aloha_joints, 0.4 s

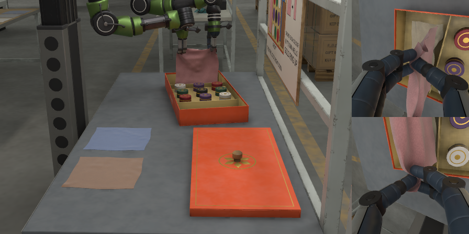R joints -23 4 92 65 -84 99, 421 97 1018, -10 43 -90, 21 -87 -44, 0, tips 0 1 142, 12 8 147, -12 13 143. L joints -12 19 83 12 -95 117, 562 152 1018, -10 43 -90, 21 -87 -44, 0, tips 0 9 145, 12 0 146, -12 0 146. Torso joints 820. Base. Camera 672 -2089 1480, -12 93 -34, 99 12 -2
[-0.210, 0.324, 1.450, 0.215, -1.662, 2.050, 0.00, 0.000, 0.009, 0.145, 0.012, 0.000, 0.146, -0.012, 0.000, 0.146, -0.403, 0.073, 1.601, 1.137, -1.461, 1.731, 0.00, 0.000, 0.001, 0.142, 0.012, 0.008, 0.147, -0.012, 0.013, 0.143, 0.820, 0.000, 0.000, 0.000]

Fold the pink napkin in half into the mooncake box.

[-0.210, 0.325, 1.448, 0.215, -1.660, 2.050, 0.00, 0.000, -0.016, 0.131, 0.012, 0.019, 0.135, -0.012, 0.019, 0.135, -0.403, 0.073, 1.601, 1.136, -1.460, 1.731, 0.00, 0.000, 0.019, 0.130, 0.012, -0.015, 0.136, -0.012, 0.005, 0.140, 0.820, 0.000, 0.000, 0.000]
